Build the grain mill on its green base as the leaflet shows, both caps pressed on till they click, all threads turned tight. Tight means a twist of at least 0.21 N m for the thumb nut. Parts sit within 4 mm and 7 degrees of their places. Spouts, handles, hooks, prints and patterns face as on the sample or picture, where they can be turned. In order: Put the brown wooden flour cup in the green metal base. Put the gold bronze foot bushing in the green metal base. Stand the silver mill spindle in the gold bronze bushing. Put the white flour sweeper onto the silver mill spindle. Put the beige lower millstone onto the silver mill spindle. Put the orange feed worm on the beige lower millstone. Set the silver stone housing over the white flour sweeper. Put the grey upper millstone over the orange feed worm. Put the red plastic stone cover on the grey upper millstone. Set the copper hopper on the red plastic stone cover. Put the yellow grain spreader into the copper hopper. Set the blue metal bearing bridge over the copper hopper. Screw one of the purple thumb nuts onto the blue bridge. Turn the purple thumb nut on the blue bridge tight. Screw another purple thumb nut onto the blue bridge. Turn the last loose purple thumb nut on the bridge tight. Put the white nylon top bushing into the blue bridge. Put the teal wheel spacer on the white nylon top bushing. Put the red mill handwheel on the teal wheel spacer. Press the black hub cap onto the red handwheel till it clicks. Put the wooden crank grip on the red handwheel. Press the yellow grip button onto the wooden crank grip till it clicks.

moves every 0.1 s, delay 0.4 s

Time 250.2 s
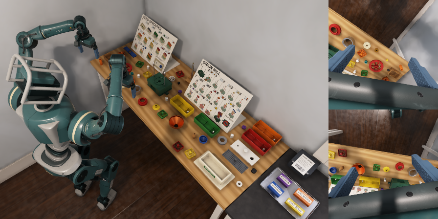C552 R449743464500600500412500547110e448706392 L388748545500600500412500548110e317707527

hold
R500498500 L500498500
R500492500e500492500 L500492500e500492500
R500485500e500484500 L500485500e500484500
R500478500e500478500 L500478500e500478500
R500473500e499477501 L500473500e501477499
R500473500e499477501 L500473500e501477499
R500477500e500478500 L500477500e500478500
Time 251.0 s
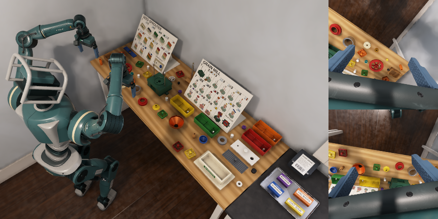C552 R449740464500600500412500547110e448705392 L388745545500600500412500548110e317706527

R500479500e500478500 L500478500e500478500
R500479500e500478500 L500479500e500478500
R500479500e500479500 L500479500e500478500
R500479500e500479500 L500479500e500479500
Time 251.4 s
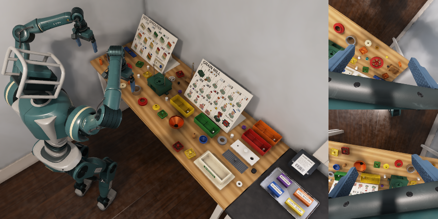C552 R449730464500600500412500547110e448696392 L388735545500600500412500548110e317697527

R500480500e500479500 L500479500e500479500
R500481500e500479500 L500481500e499479501
R500485500e502481499 L500486500e498480502
R500492500e502489499 L500493500e499488502
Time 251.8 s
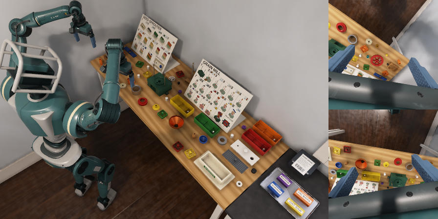C552 R449721464500600500412500547110e448687392 L388726545499600500412500548110e317687527

hold
hold
hold
hold
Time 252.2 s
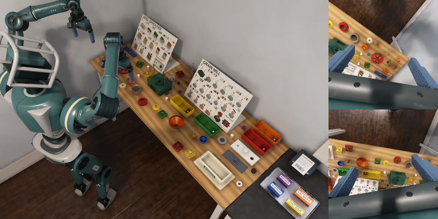C552 R449714464500600500412500547110e448678392 L388719545500600500412500548110e317679527

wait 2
R502501499500502500500
R505502498501506500500
R509503496502509500500
R512504495502512500500
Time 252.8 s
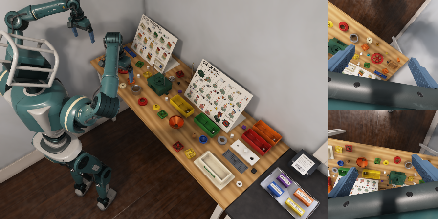C552 R449714464500600500412500547110e448677392 L388719544500600500412500548110e317678527

R515506494502516500500e506510491
R517507493503519500500e508513489
R520509492504521500500e508515488
R521511491504524501500e507516487
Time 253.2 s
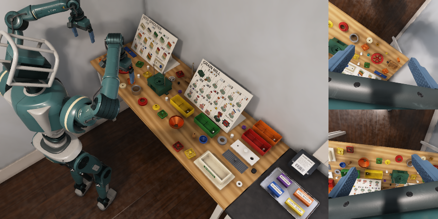C552 R450714463500600501415500553110e448678390 L388719545500600500412500548110e317678527

R522514491504526501500e508518487
R523517491504528502500e509520487
R524520491504530502500e511523487
R523523492504532503500e512526488
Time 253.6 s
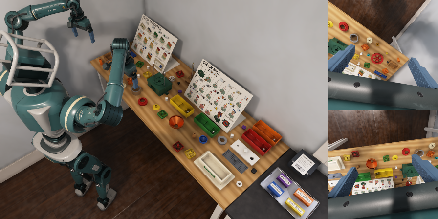C552 R458717461501600505432497573110e451683386 L388719545500600500412500548110e317678527

R522525494504533504500e512527490
R521528496504534505500e512528492
R519530499503534505500e513529494
R517532502503534505500e514531496
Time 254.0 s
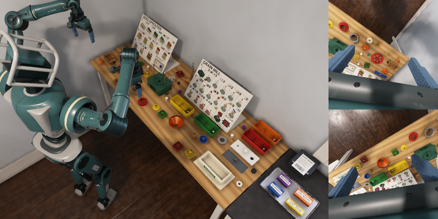C552 R467724457501599511466490594110e455692380 L388719545500600500412500548110e317678527

R514533506503534506500e515532500
R511534510503533506500e516534503
R508534514503533506500e515532505
R504533518503532506500e515531509
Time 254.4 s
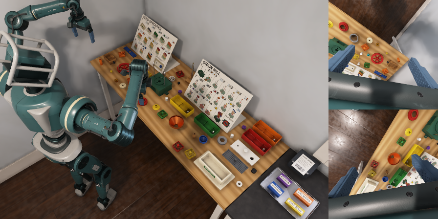C552 R476736455501599516515484598110e460704376 L388719544500600500412500548110e317678527

R501532521503531505500e515530513
R498530525503530505500e515527517
R495528528503529505500e515524520
R492525530503527504500e514523522
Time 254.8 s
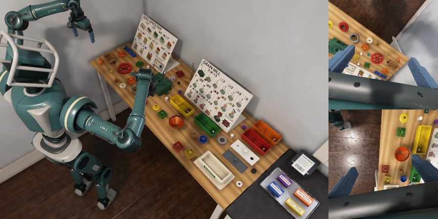C552 R481750459501598520559483579110e467717377 L388719544500600500412500548110e317678527

R489522532504525503500e513522524
R487519533505524503500e512518526 Le500499499
R485516533505523503500e511515527
R483512534506522502500e511509528
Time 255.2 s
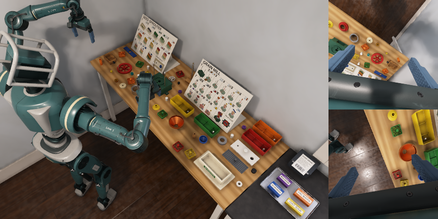C552 R481762469503597523588486545110e473729384 L388719545500600500412500548110e317678527

R482512532506520502500e508508529
R482508530507518501500e507505526
R481506529507517501500e506503528
R482503527507516501500e505501527
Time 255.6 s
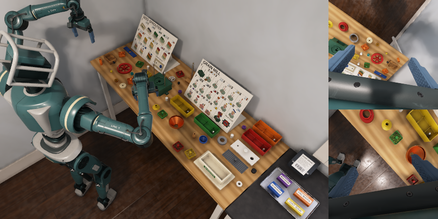C552 R476770482508596528599489512110e478737395 L388719544499600500412499548110e317678527

R482502525507514501500e504498525
R483501522507512501500e503497522
R484500520507511501500e502496521
R485500517507510501500e501496519
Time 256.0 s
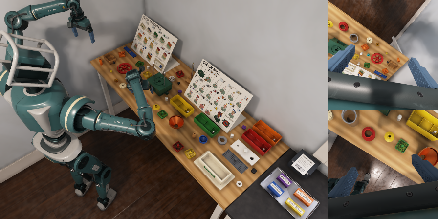C552 R469774495514593533598491484110e481739407 L388719544499600500412500548110e317678527

R486499515506508501500e501495516
R488499513505506500500e501496514
R490499511505505500500e500495513
R492500508504505501500
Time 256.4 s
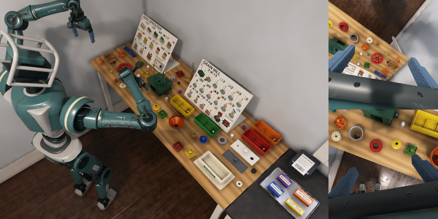C552 R461775505520590539594494465110e482738417 L388719545499600500412500548110e317678527

R495499505503504501500
R497499503502502500500
R498500502
R499500501
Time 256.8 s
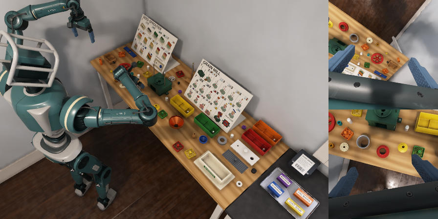C552 R456775511524587544590498456110e483736423 L388719545500600500412500548110e317678527

hold
hold
R502511502500499500460
R503525505500498500460
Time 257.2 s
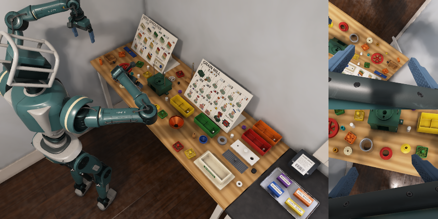C552 R455774512525585546588500452110e483736425 L388719544500600500412500548110e317678527

R505542508500497500460e499513500
R507553510500496500468e499516500
R507561511500496500500e498518504
R507563512501496500500
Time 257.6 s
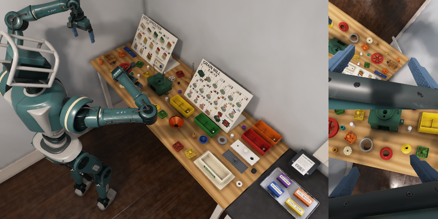C552 R455777513525585546588500453099e483737425 L388719544500600500412500548110e317678527

R507561512501496500500
R507558511501495500500
R505545509
R504531506500498500500
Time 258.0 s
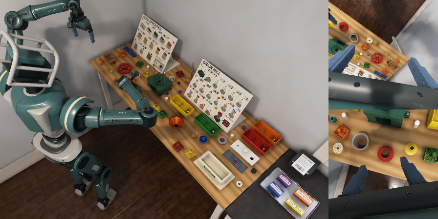C552 R458800517522585547591500458064e482743426 L388719545499600500412500548110e317678527

R502515503
R501505501500499500500
hold
R500499500
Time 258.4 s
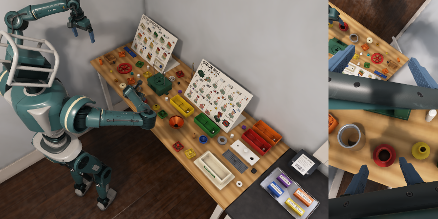C552 R461822522520585549593500462063e480754430 L388719545500600500412500548110e317678527

hold
hold
R502509506
R505519512
R505524515e495509516
